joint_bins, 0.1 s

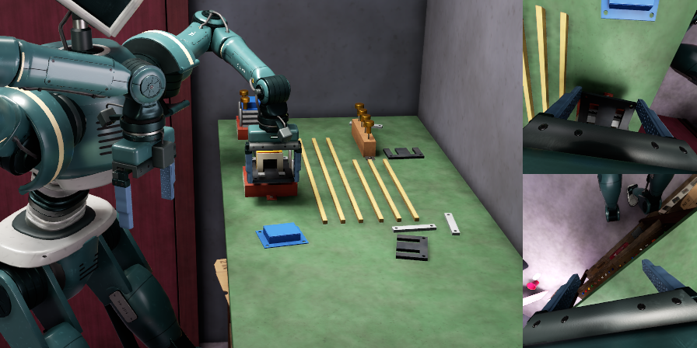R joints -20 133 42 134 -50 73 -119, 291 -198 1052, 0 0 -100, 0 100 0, 110. L joints 74 105 -90 139 -100 76 -25, 241 383 869, 1 0 -100, -87 -50 -1, 96. Torso joints 357. Base. Camera 986 -1203 1623, -40 83 -39, 90 44 0

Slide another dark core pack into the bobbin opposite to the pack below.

128 128 128 128 128 128 128 255 127 131 128 128 128 127 126 191 128 128 128 128
